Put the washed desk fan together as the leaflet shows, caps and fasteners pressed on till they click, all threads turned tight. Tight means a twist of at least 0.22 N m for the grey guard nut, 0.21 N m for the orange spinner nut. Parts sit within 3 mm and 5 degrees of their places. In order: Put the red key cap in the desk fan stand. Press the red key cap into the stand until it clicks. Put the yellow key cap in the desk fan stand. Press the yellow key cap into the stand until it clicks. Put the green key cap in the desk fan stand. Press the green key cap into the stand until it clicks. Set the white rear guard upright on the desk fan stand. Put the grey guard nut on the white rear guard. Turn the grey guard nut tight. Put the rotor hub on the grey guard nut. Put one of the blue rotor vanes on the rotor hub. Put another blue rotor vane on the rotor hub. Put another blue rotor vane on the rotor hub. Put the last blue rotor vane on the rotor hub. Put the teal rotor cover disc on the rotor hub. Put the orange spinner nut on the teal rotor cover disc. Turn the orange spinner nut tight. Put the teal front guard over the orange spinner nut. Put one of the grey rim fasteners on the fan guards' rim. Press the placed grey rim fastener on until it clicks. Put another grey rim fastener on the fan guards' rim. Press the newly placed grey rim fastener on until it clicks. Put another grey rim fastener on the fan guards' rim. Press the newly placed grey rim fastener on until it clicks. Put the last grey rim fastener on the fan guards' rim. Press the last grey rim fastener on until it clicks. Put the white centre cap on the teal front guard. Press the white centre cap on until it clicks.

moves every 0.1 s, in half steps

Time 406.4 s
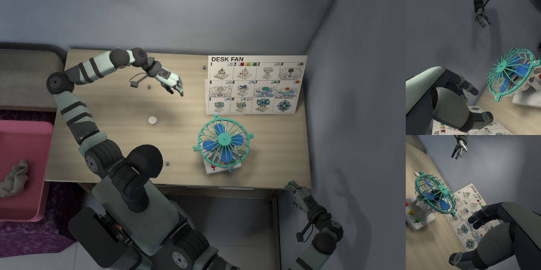C569 R599815320485592536463461584052t513507605i520572605m506572605r492534555e570786234 L494817418536592484416539537020t512483605i513438606m506463562r492466555e394788408

B501500496
B504498484
L501500498 B508496468
B512494452
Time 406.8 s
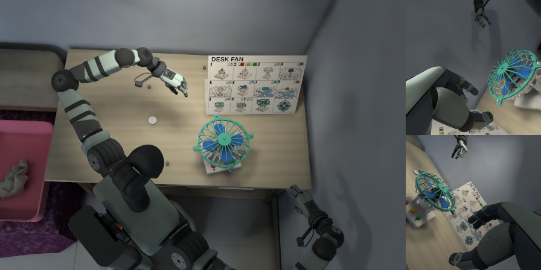C569 R601814315487592537467461586052t513507605i520572605m506572605r492534555e569785230 L501817417535592483418539541020t512483605i513438606m506463562r492466555e401788411

B515493440
B516492433
B517492431
B516492433
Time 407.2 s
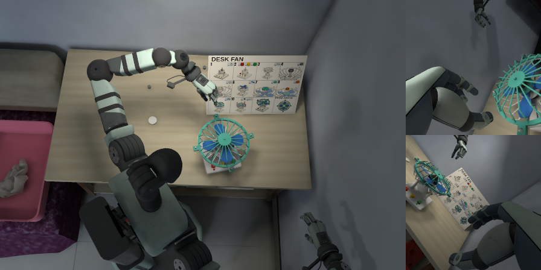C569 R609815293492592538481461590052t513507605i520572605m506572605r492534555e561786213 L527818411531592477425539554020t512483605i513438606m506463562r492466555e430788423

B515493440
B512494452
B508496467
B503498484
